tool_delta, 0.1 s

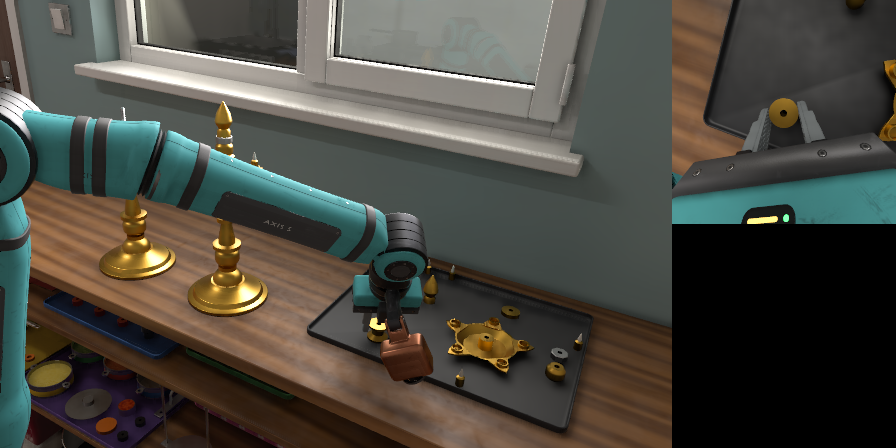R 112 587 838, -2 91 40, 100 0 4, 37. Base. Camera 622, 2 42 91, 100 -6 0

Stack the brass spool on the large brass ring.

R509499483500500500490 B500500500
